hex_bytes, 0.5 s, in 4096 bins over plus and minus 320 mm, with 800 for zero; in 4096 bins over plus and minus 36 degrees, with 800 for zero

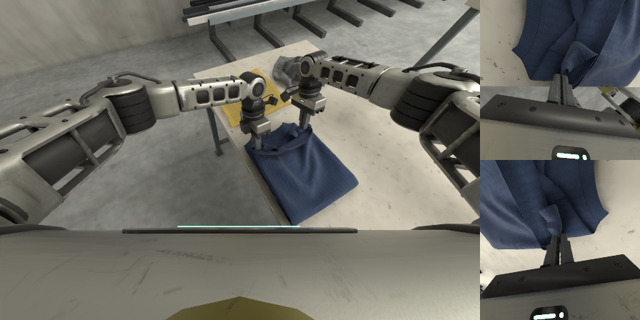R 243 479 406, 14 95 -27, -43 31 85, 5. L 60 480 313, 15 95 -27, 44 -31 -84, 2. Base. Head 0 62. Camera 1337, 0 88 47, 100 0 0

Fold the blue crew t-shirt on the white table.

80485F8288637F8805F117FA7A382A7AB7F8800FFF800800800800800
